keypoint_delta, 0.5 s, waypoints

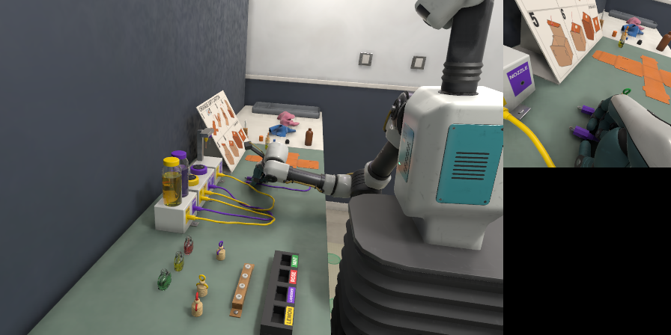R 27 577 1264, -41 91 5, 13 0 99, 8, tips 17 31 107, 18 63 108, 6 44 74, -10 40 66, -22 39 59. Base. Camera 573, 2 37 93, 100 -5 0

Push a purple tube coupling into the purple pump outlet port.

R500501500500501508498501493t500505500i500495500m500499500r500501500l501500500 B500500500
